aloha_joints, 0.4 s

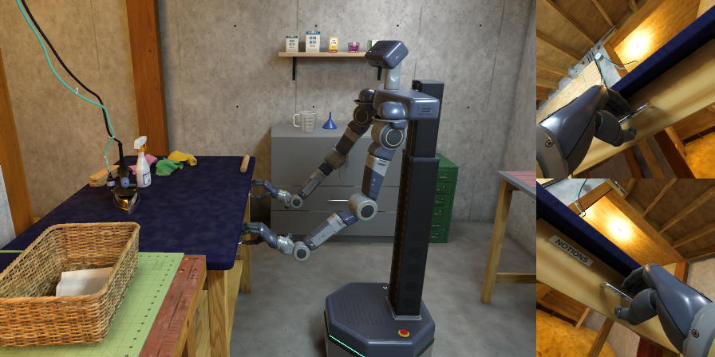R joints 37 33 -96 36 -110 -69 166, 635 -227 770, 96 0 -26, 26 0 96, 34, tips 15 22 124, 21 71 125, 4 71 126, -12 72 122, -28 74 109. L joints 11 19 6 34 -18 61 13, 633 276 771, 97 1 -26, -26 0 -97, 34, tips 15 -22 124, 21 -71 125, 4 -71 125, -12 -72 122, -28 -74 109. Torso joints 550. Base. Camera 480 1767 1511, 3 -95 -32, -100 -3 0
[0.193, 0.336, 0.099, 0.592, -0.311, 1.060, 0.233, 0.35, 0.015, -0.022, 0.124, 0.021, -0.071, 0.125, 0.004, -0.071, 0.125, -0.012, -0.072, 0.122, -0.028, -0.074, 0.109, 0.650, 0.585, -1.680, 0.624, -1.926, -1.211, 2.902, 0.36, 0.015, 0.022, 0.124, 0.021, 0.071, 0.125, 0.004, 0.071, 0.126, -0.012, 0.072, 0.122, -0.028, 0.074, 0.109, 0.550, 0.000, 0.000, 0.000]

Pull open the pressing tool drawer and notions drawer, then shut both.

[0.193, 0.336, 0.098, 0.594, -0.312, 1.057, 0.234, 0.00, 0.018, -0.055, 0.114, 0.020, -0.052, 0.121, 0.004, -0.060, 0.123, -0.012, -0.066, 0.122, -0.028, -0.068, 0.109, 0.651, 0.586, -1.681, 0.626, -1.926, -1.209, 2.901, 0.00, 0.018, 0.055, 0.114, 0.020, 0.052, 0.121, 0.004, 0.060, 0.123, -0.012, 0.067, 0.122, -0.027, 0.069, 0.109, 0.550, 0.000, 0.000, 0.000]
